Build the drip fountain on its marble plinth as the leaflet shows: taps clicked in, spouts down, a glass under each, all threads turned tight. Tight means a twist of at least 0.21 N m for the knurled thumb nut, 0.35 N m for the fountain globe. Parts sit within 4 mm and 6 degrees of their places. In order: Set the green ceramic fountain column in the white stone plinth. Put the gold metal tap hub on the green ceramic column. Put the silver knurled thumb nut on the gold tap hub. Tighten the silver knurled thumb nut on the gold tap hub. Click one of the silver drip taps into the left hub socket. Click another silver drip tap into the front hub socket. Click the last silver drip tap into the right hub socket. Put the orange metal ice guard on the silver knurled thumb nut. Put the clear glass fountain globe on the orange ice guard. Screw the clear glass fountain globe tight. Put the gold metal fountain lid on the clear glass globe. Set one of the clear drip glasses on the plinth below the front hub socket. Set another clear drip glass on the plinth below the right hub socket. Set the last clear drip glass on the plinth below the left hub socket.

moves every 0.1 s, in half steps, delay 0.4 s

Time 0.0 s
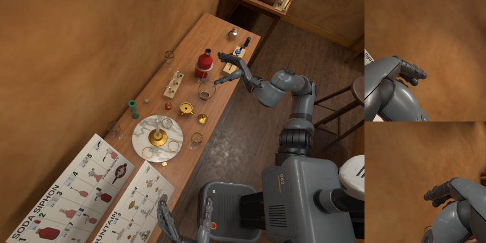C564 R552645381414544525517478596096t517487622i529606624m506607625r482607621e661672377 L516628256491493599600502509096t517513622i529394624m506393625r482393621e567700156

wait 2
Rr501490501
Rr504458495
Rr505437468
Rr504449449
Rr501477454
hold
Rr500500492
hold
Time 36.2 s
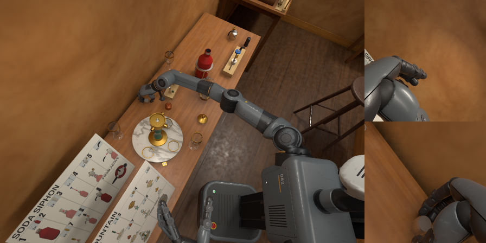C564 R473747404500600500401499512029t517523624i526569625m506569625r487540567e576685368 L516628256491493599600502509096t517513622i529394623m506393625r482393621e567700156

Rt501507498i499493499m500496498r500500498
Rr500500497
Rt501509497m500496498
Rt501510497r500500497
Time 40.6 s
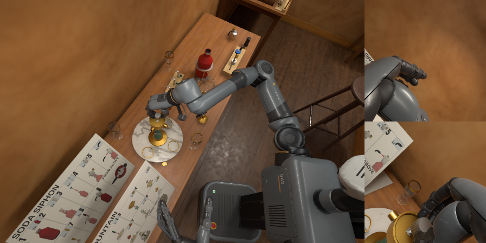C564 R492683347500600500401500517019t516528623i525564625m506564625r486543556e597652382 L516628256491493599600502509096t517513622i529394623m506393625r482393621e567700156

R498508499500500503500
R500510497500500503500
R501510498
R500510500
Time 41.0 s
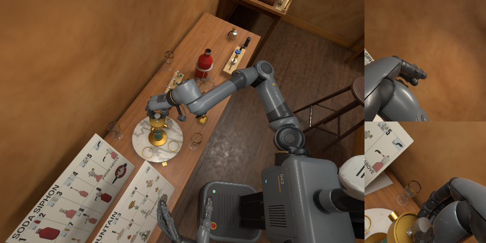C564 R492684346499600500401499517019t516528623i525564625m506564625r486543556e597652382 L516628256491493599600502509096t517513622i529394623m506393625r482393621e567700156

R500510500
R500510500
R500510500
R500510500
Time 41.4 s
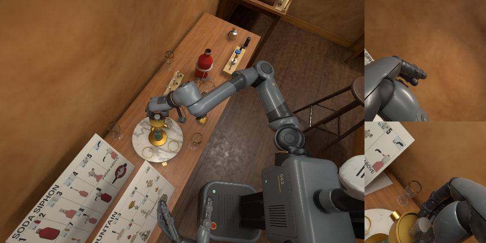C564 R492686346498600500401498517019t516528623i525564625m506564625r486543556e598653383 L516628256491493599600502509096t517513622i529394623m506393625r482393621e567700156

R502508501
R500500500
hold
hold
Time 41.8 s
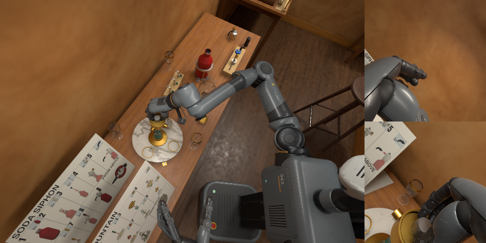C564 R492689346498600500401498517019t516528623i525564625m506564625r486543556e598653383 L516628256491493599600502509096t517513622i529394623m506393625r482393621e567700156

Rt503512497
hold
hold
R500500500500548497500
R499500502498596496500
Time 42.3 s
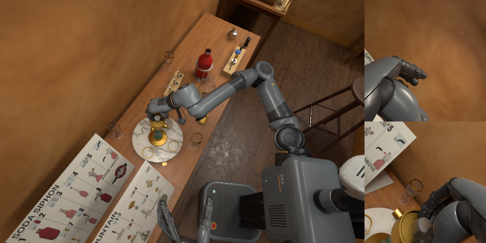C564 R492689346498600500401498517019t516528623i525564625m506564625r486543556e598653383 L516628256491493599600502509096t517513622i529394623m506393625r482393621e567700156

R497500500500614497500
R497500500501616498500e407516453
R499500502501616498500e415486447
R499500502500614500500e425448440
R499502502501608498500e440414433
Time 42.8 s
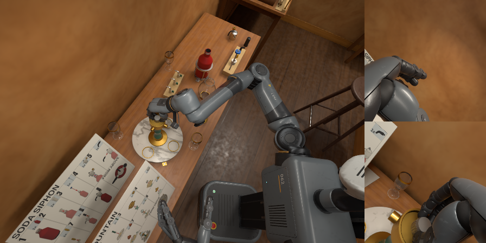C564 R492689346500600499413500550019t517528624i525564625m506564625r486543556e591656381 L516628256491493599600502509096t517513622i529394623m506393625r482393621e567700156

R499500502501604498500e450398424
R500500503501606498500e456404413
R501500506500610500500t501513496e457426406
R499498504500596500500e465452415
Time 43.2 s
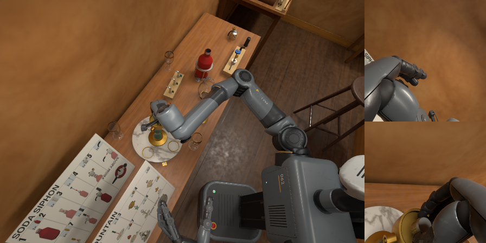C564 R492689346500600499481501598019t517527624i525563624m506563624r486543556e573653370 L516628256491493599600502510096t517513622i529394623m506393625r482393621e567700156

R500498503500572500500e473474434
R500498503500558500500e479486446
R502498504500554500500e480488441
R502498504500542500500e484484442
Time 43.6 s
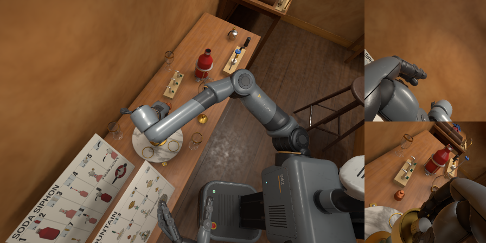C564 R492689346500600500557500582019t517527623i525563624m506563624r486543556e563633352 L516628256491493599600502510096t517513622i529394623m506393625r482393621e567700156

R500496503499522502500t504513497m500496498
hold
hold
hold
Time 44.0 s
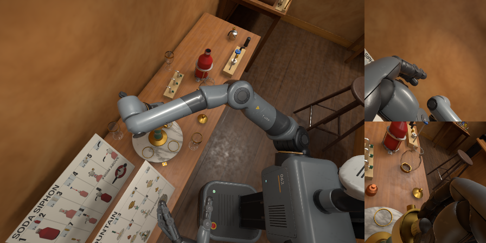C564 R492689345500600500589500545019t515527623i525562624m506563624r486543556e558629338 L516628256491493599600502510096t517513622i529394623m506393625r482393621e567700156

R498498503502492501500t502508498i500497499m500498499
R498498503500480500500t500501500i500499500m500499500
R499498502500446500500t500499500i500501500m500501500e523468510
R499498502500410500500t500498500i500501500m500501500
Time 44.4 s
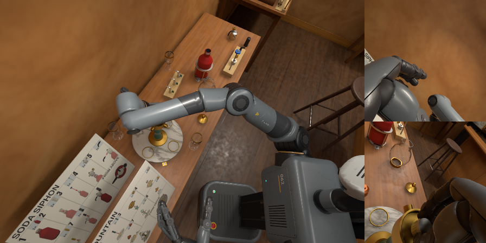C564 R492688345499600500593501536020t516527623i525563624m506563624r486543556e557628334 L516628256491493599600502509096t517513622i529394623m506393625r482393621e567700156

R502498501500394500500t500498500i500502500m500502500
R504500498500392500500t499498500i500503500m500502500e560450549
R504502498500390500500e566472569
R502502497498390499500e568504596
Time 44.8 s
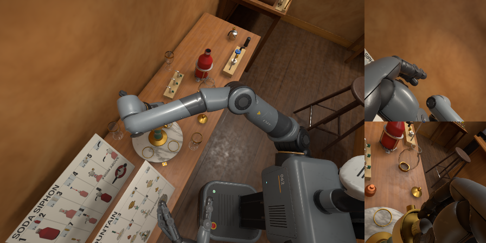C564 R491688346499600500584500554022t516526623i525564625m506565625r486543556e559625335 L516628256491493599600502509096t517513622i529394623m506393625r482393621e567700156

R501502498498392499500
R500502500499392502500t501501500i500502500m500502500r500499503
R502500497499390502500r500499505e580540590
R502498497499390502500r500499505
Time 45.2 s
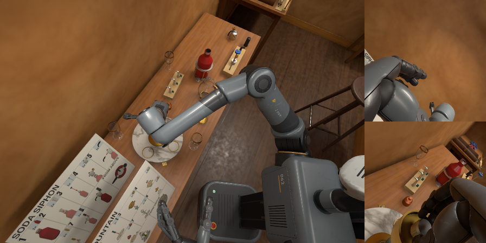C564 R492688346499600501519500598027t516523624i525566625m506567625r486543556e571615346 L516628256491493599600502509096t517513622i529394623m506393625r482393621e567700156

R503500502500392500500r500499505
R503502502500394500500r500499505
R502500501497402500500r500499504
R500498500497412500500e529512515
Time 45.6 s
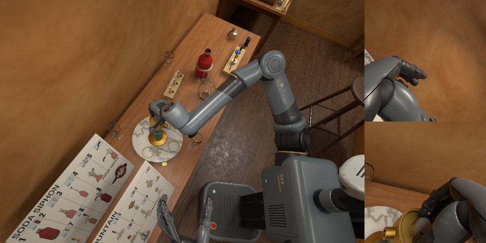C564 R492688346500600500441500581028t516524624i525568625m506568625r487542559e587621366 L516628256491493599600502509096t517513622i529394623m506393625r482393621e567700156

R499498502499418502500
R499500504499420502500
R499500504498422499500e482522504
R499498502498418499500e465534503
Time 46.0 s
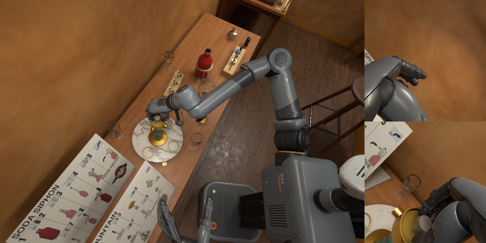C564 R492689346501600500401500516029t516524624i526569625m506569625r487541565e600628376 L516628256491493599600502509096t517513622i529394623m506393625r482393621e567700156

R500500500498412499500e450540499
R500500500500404500500r500500501
R499500502500398500500
R499498502500394497500
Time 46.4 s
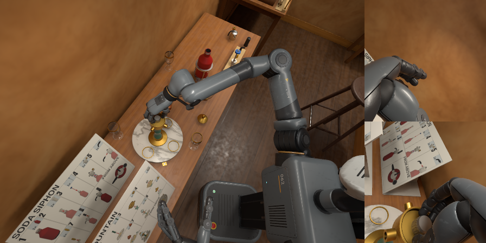C564 R492688346500600501410500456029t516524624i526569625m506569625r487540566e600631377 L516628256491493599600502509096t517513622i529394623m506393625r482393621e567700156

R500500500500392497500
R500502500500408497500e411520438
R501502498500450497500
R501498498
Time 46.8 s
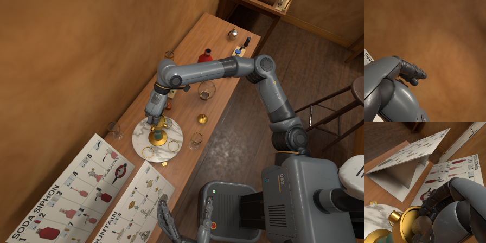C564 R492688346499600501461500408029t516524624i526569625m506569625r487540566e587638374 L516628256491493599600502510096t517513622i529394623m506393625r482393621e567700156

hold
hold
hold
hold
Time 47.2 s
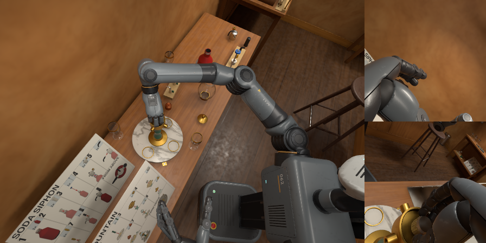C564 R492689346499600499522499403029t516524624i526569625m506569625r487540567e570642364 L515629256491493599600502510096t517513622i529394623m506393625r482393621e567700156

R500502500
hold
hold
hold
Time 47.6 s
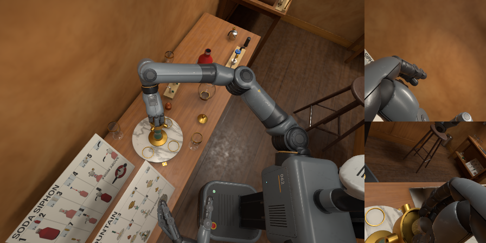C564 R492688346500600499523500403029t516524624i526569625m506569625r487540567e570642364 L516628256491493599600502509096t517513622i529394623m506393625r482393621e567700156

hold
R498498499500506500500t500505500i500496500m500495500
R500498497500512500500i500495500
R501498498500516500500t500505500i500499500m500495500
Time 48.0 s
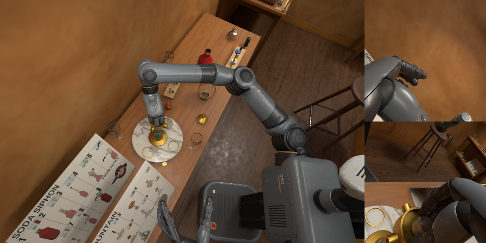C564 R492689346500600500523500403029t516524624i526569625m506569625r487540567e570642364 L516628256491493599600502509096t517513622i529394623m506393625r482393621e567700156

R502498501500522500500t500501500i500499500m500499500
R502500501500554500500t502516496i499492498m500493497r500500499
R502500501500588500500t504530489i499484495m500486494r500500497e582478551
R503498500499604502500t504529489m500487494
